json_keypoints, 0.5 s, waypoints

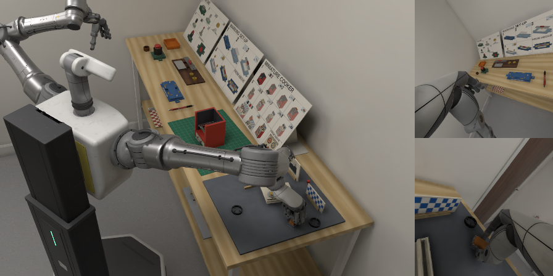R 379 -666 28, -2 -18 -98, -11 -98 18, 12, tips 15 31 134, 16 70 136, 7 48 80, -11 44 71. L 465 379 378, 0 0 -100, -95 -32 0, 104, tips 9 10 133, 25 -112 135, 6 -113 135, -11 -113 131. Base. Camera -575 -926 1148, 64 44 -63, 59 -81 3
{"right": {"points": [381.5, -643.9, 146.2, 380.3, -650.0, 25.3, 377.0, -681.1, 31.0], "thumb": [15.3, 31.0, 134.3], "index": [16.3, 70.5, 135.5], "middle": [7.0, 47.6, 80.3], "ring": [-10.8, 43.6, 71.0]}, "left": {"points": [465.0, 378.9, 498.4, 406.3, 359.5, 378.3, 523.7, 398.6, 378.4], "thumb": [8.8, 9.9, 133.1], "index": [24.9, -112.5, 134.8], "middle": [6.5, -112.6, 135.3], "ring": [-11.4, -113.3, 131.3]}, "base": [0.0, 0.0, 0.000]}

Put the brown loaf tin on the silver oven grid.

{"right": {"points": [382.4, -644.5, 152.3, 380.6, -656.4, 32.5, 378.5, -675.9, 36.2], "thumb": [16.2, 41.2, 131.0], "index": [18.4, 58.3, 132.5], "middle": [7.1, 47.1, 75.0], "ring": [-10.8, 43.7, 66.9]}, "left": {"points": [465.0, 379.2, 498.4, 406.3, 359.7, 378.4, 523.6, 398.8, 378.4]}}
